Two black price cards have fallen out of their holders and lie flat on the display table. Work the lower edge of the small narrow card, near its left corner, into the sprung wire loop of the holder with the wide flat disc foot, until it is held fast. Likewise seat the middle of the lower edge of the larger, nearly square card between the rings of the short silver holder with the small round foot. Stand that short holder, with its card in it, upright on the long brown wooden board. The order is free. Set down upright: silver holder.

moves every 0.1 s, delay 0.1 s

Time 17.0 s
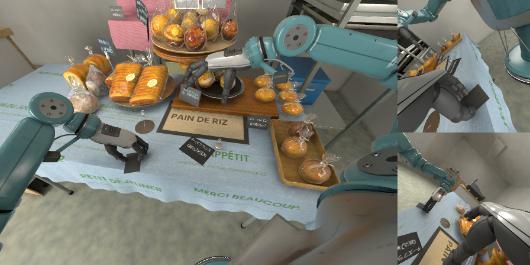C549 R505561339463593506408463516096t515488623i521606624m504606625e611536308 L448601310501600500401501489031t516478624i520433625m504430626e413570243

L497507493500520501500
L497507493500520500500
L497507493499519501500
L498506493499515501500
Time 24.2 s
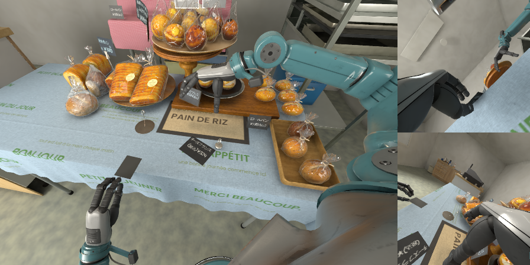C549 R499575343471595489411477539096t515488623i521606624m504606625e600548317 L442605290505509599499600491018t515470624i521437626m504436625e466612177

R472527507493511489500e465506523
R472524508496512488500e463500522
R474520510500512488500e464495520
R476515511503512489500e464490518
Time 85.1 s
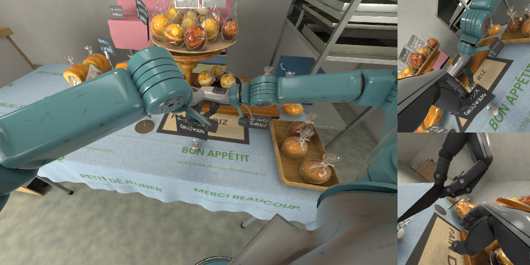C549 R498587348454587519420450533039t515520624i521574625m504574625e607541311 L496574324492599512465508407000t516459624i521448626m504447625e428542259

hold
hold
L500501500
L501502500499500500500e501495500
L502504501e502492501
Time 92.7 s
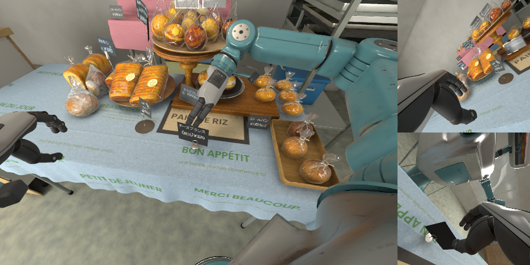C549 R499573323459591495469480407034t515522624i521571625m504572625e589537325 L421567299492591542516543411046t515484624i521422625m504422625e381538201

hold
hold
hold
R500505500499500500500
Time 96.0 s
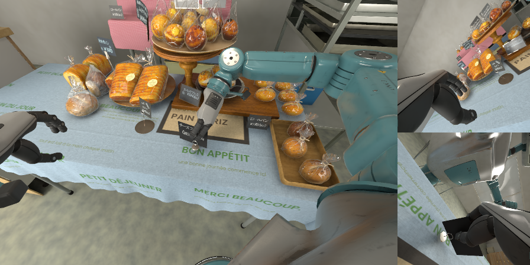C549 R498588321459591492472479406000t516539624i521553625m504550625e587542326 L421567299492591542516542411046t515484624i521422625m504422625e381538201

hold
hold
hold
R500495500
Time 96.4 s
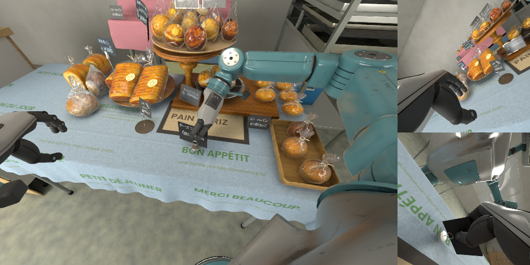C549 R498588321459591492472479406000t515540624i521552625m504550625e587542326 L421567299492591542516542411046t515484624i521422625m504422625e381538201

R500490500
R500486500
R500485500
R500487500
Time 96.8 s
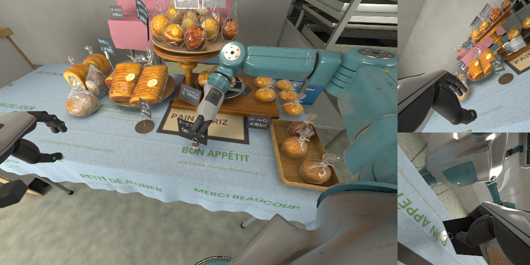C549 R498583321459591492472479406000t515540624i521552625m504550625e588541326 L421567299492591542516542411046t515484624i521422625m504422625e381538201

R500490500
hold
hold
hold
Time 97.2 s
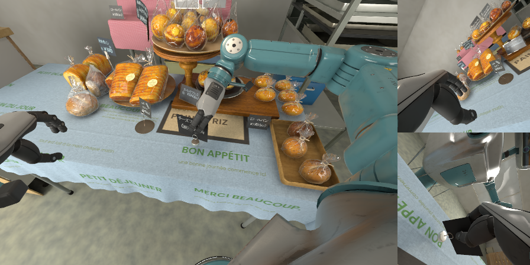C549 R498580321459591492472479406000t515540624i521552625m504550625e588540326 L421567299492591542516542411046t515484624i521422625m504422625e381538201

R508496505500502500500e508495496
R518492511501504500500
R527488516501506500500
R530487518501507501500
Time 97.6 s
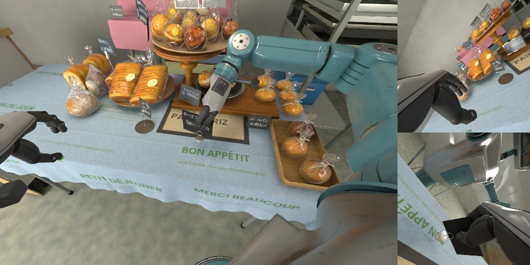C549 R505577325458591495467480408000t515540624i521552625m504550625e593538323 L421567299492591542516542411046t515484624i521422625m504422625e381538201

R532487520502508501500
R533488521502508500500
R532492523501507500500
R531496525501505500500
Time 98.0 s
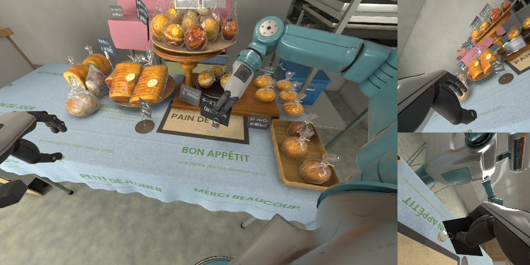C549 R518572335457590501457481412000t515540624i521552625m504550625e602538316 L421567299492591542516543411046t515484624i521422625m504422625e381538201

R530499527501504500500
R529500528501504501500
R529500527501504501500
R530500527501505500500
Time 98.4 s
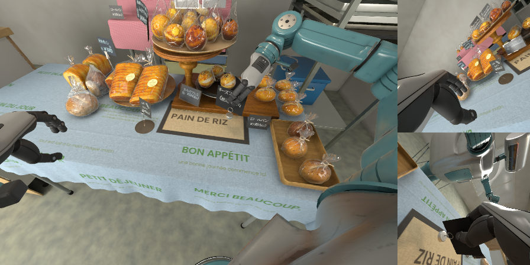C549 R531572346456590505452481414000t515540624i521552625m504550625e605538314 L421567299492591542516542411046t515484624i521422625m504422625e381538201

R530500528501505500500
R529500528501504500500
R529501527501504500500
R529504527501504500500
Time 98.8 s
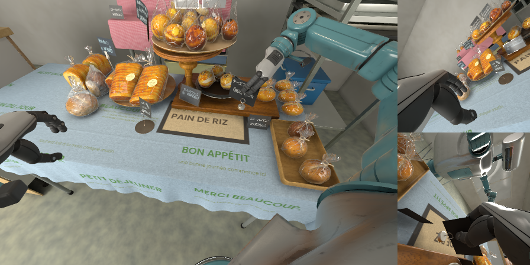C549 R543572358456589509447482417000t515540624i521552625m504550625e605538314 L421567299492591542516542411046t515484624i521422625m504422625e381538201

R528511526e492498507
R524518523501501499500
R516519515
R508517507
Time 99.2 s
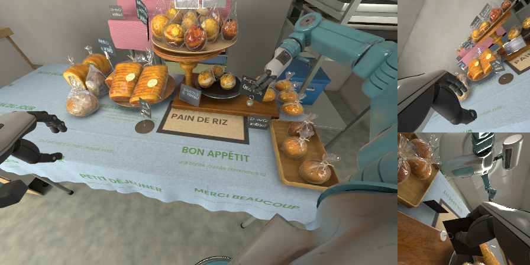C549 R553578367456589510445483418000t515540624i521552625m504550625e601538317 L421567299492591542516542411046t515484624i521422625m504422625e381538201

R503510502
hold
hold
hold
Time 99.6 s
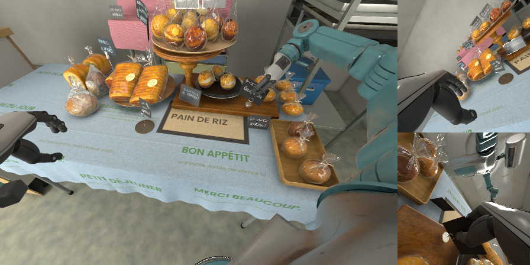C549 R554581368457589511445483418000t515540624i521552625m504550625e601539318 L421567299492591542516542411046t515484624i521422625m504422625e381538201

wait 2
R500502500
R500503500
R499503500
R499503501
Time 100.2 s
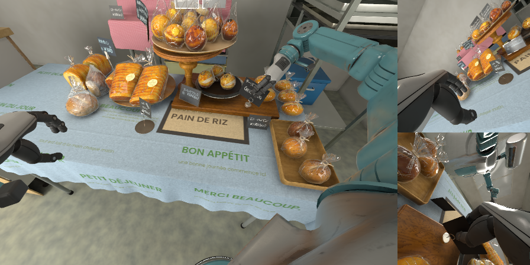C549 R554582368457589511445483418000t515540624i521552625m504550625e601539318 L421567299492591542516542411046t515484624i521422625m504422625e381538201

R499503500
R500503500
R500503500
hold
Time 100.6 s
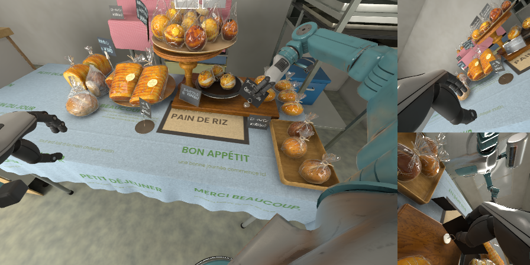C549 R554583368457589511445483418000t515540624i521552625m504550625e601539318 L421567299492591542516543411046t515484624i521422625m504422625e381538201

R500500500
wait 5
Ri500496499m500496498
R502497500499500499500
R503494500499500497500
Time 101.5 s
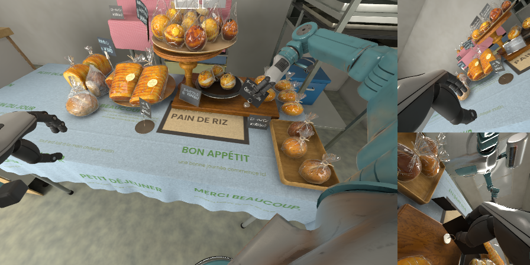C549 R554582368457590510445483418000t515540624i521553625m504550625e601539318 L421567299492591542516542411046t515484624i521422625m504422625e381538201

R504493500498500495500
R505494499496500492500
R506496499495501491500
R505497499495501490500
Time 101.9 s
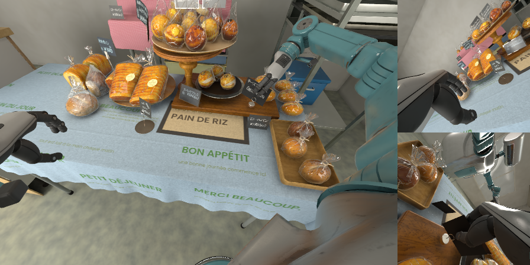C549 R557580367466594506443485419000t515540624i521553625m504550625e599538319 L421567299492591542516542411046t515484624i521422625m504422625e381538201

R505498499495500490500
R504499500496500491500
R503502500497500493500t499507498m501496498
R501504500
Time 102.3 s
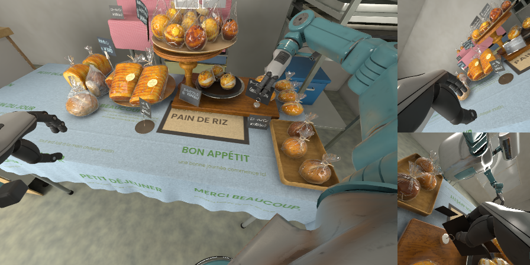C549 R559580367479598501441487420000t515540624i521553625m504550625e596537321 L421567299492591542516542411046t515484624i521422625m504422625e381538201

hold
hold
hold
hold
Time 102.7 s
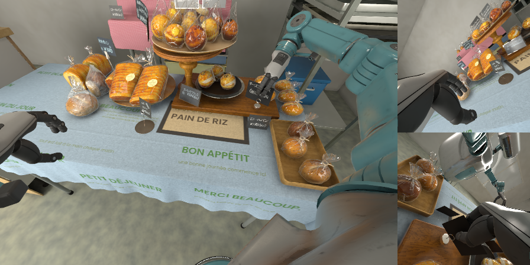C549 R559581367479598500441488420000t515540624i521553625m504550625e595538321 L421567299492591542516542411046t515484624i521422625m504422625e381538201

hold
R501501499500500502500
R501502499500500503500
R502502500501501504500
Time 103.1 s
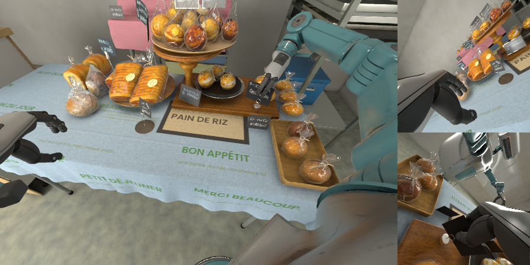C549 R559581367477597500441486420000t515540624i521553625m504550625e596538321 L421567299492591542516542411046t515484624i521422625m504422625e381538201

R501502500501501505500
R501502499500500504500
R501502500
R500502500
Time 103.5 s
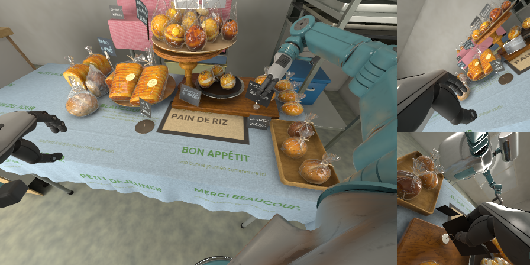C549 R559582367472596501441484421000t515540624i521553625m504550625e597539320 L421567299492591542516542411046t515484624i521422625m504422625e381538201

R500502500
R500502499
R500502500
R500503500
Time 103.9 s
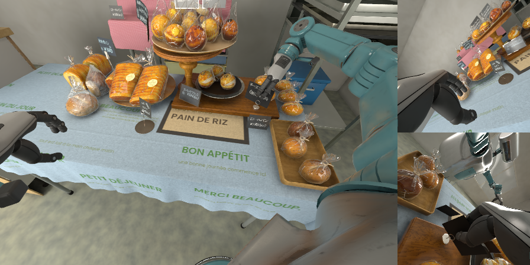C549 R559583367472596501441484421000t515540624i521553625m504550625e597539320 L421567299492591542516543411046t515484624i521422625m504422625e381538201

R500500500
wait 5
Rt500504499i500497499m500498499
Rt500501500i500499500m500499500
Rt500499500i500501500m500501500
Rt500498500i500502500m500502500
Rt500498500i500503500m500502500
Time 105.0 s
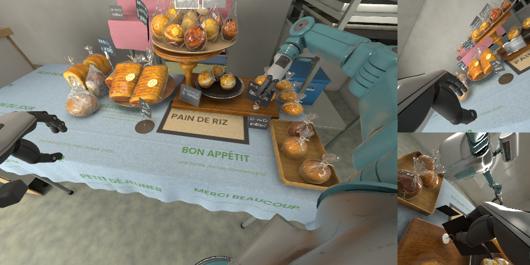C549 R559583367472596501441484421000t515538624i521554625m504551626e597539320 L421567299492591542516542411046t515484624i521422625m504422625e381538201

Rt500497500i500503500m500503500
Rt500492500i500508500m500511500
Rt500487500i500513500m500514499
Ri500512500m500514500
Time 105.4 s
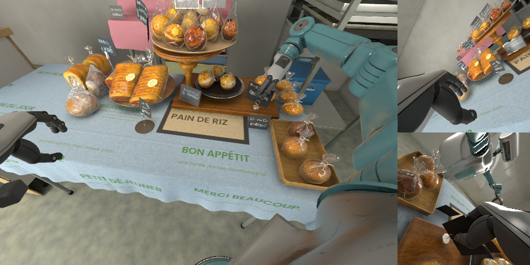C549 R559583367472596501441484421012t515533624i521560625m504559625e597539320 L421567299492591542516542411046t515484624i521422625m504422625e381538201

hold
hold
hold
hold
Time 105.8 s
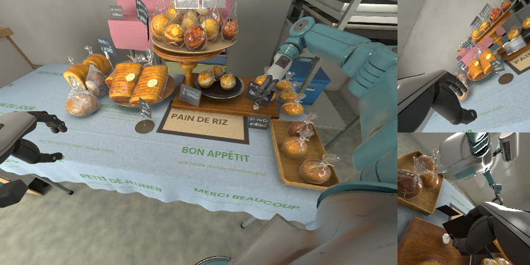C549 R559583367472596501441484421031t515524624i521570625m504570625e597539320 L421567299492591542516542411046t515484624i521422625m504422625e381538201

hold
R500496500
R501488501
R501479502
R501473502
R502470502
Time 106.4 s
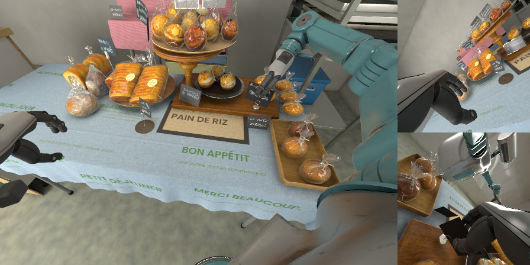C549 R560578367472596501441484421031t515524624i521570625m504570625e597538321 L421567299492591542516542411046t515484624i521422625m504422625e381538201

R502468500500501500500
R502471494500504500500t500496500i500504500m500503500e508490495
R504478483500509500500e526493481
R504483474500512500500t500496500i500504500m500504500
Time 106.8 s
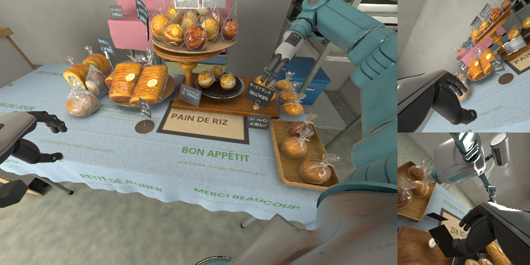C549 R561564366473596502438484423035t515522624i521572625m504571625e600533318 L421567299492591542516542411046t515484624i521422625m504422625e381538200

R504485470500513501500t500496500i500504500m500504500
R502487474500512501500t500496500m500504500
R502491480499510500500i500503500m500503500
R502494487499506500500t500498500m500502500
